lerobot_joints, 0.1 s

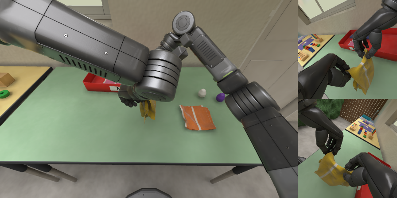R joints 86 14 -51 67 100 -96 -34, 514 -6 204, -22 3 -97, -4 100 4, 1, tips 16 42 123, 22 57 125, 4 58 125, -12 55 121, -27 55 109. L joints 139 9 -112 117 91 -88 153, 427 27 204, 20 -13 -97, -65 -76 -3, 0, tips 15 -45 122, 21 -57 126, 4 -53 124, -13 -50 121, -27 -52 109. Torso joints 209. Base. Head 0 40. Camera 140 0 516, 68 0 -73, 0 -100 0
{"right_j1.pos": 86.0, "right_j2.pos": 13.7, "right_j3.pos": -50.8, "right_j4.pos": 67.2, "right_j5.pos": 99.9, "right_j6.pos": -96.3, "right_j7.pos": -34.3, "right_grip.pos": 1, "right_thumb_x.pos": 15.9, "right_thumb_y.pos": 41.7, "right_thumb_z.pos": 122.5, "right_index_x.pos": 21.7, "right_index_y.pos": 57.1, "right_index_z.pos": 125.2, "right_middle_x.pos": 4.4, "right_middle_y.pos": 57.6, "right_middle_z.pos": 124.6, "right_ring_x.pos": -12.0, "right_ring_y.pos": 55.4, "right_ring_z.pos": 120.6, "right_little_x.pos": -27.3, "right_little_y.pos": 54.7, "right_little_z.pos": 109.0, "left_j1.pos": 138.8, "left_j2.pos": 9.3, "left_j3.pos": -112.0, "left_j4.pos": 116.9, "left_j5.pos": 91.2, "left_j6.pos": -88.5, "left_j7.pos": 152.9, "left_grip.pos": 0, "left_thumb_x.pos": 14.9, "left_thumb_y.pos": -44.5, "left_thumb_z.pos": 122.0, "left_index_x.pos": 20.8, "left_index_y.pos": -56.5, "left_index_z.pos": 125.5, "left_middle_x.pos": 4.3, "left_middle_y.pos": -52.7, "left_middle_z.pos": 124.2, "left_ring_x.pos": -12.7, "left_ring_y.pos": -49.8, "left_ring_z.pos": 121.2, "left_little_x.pos": -27.4, "left_little_y.pos": -52.1, "left_little_z.pos": 109.1, "t1.pos": 209.5, "forward.pos": 0.0, "left.pos": 0.0, "turn_left.pos": 0.0, "pan.pos": 0.0, "tilt.pos": 40.0}

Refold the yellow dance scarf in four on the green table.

{"right_j1.pos": 84.5, "right_j2.pos": 14.7, "right_j3.pos": -50.8, "right_j4.pos": 67.1, "right_j5.pos": 100.4, "right_j6.pos": -97.5, "right_j7.pos": -37.8, "right_grip.pos": 0, "right_thumb_x.pos": 16.5, "right_thumb_y.pos": 49.4, "right_thumb_z.pos": 120.2, "right_index_x.pos": 20.9, "right_index_y.pos": 49.3, "right_index_z.pos": 122.3, "right_middle_x.pos": 3.7, "right_middle_y.pos": 55.9, "right_middle_z.pos": 123.2, "right_ring_x.pos": -12.0, "right_ring_y.pos": 54.9, "right_ring_z.pos": 121.3, "right_little_x.pos": -27.2, "right_little_y.pos": 54.6, "right_little_z.pos": 109.0, "left_j1.pos": 137.6, "left_j2.pos": 4.9, "left_j3.pos": -112.5, "left_j4.pos": 113.9, "left_j5.pos": 92.8, "left_j6.pos": -88.8, "left_j7.pos": 155.4, "left_grip.pos": 0, "left_thumb_x.pos": 16.4, "left_thumb_y.pos": -51.9, "left_thumb_z.pos": 119.2, "left_index_x.pos": 20.5, "left_index_y.pos": -48.5, "left_index_z.pos": 122.3, "left_middle_x.pos": 4.4, "left_middle_y.pos": -52.1, "left_middle_z.pos": 123.9, "left_ring_x.pos": -12.7, "left_ring_y.pos": -49.7, "left_ring_z.pos": 121.2, "left_little_x.pos": -27.4, "left_little_y.pos": -52.0, "left_little_z.pos": 109.1, "t1.pos": 209.2, "forward.pos": -0.2, "left.pos": 0.0, "turn_left.pos": 0.0, "pan.pos": 0.1, "tilt.pos": 40.0}
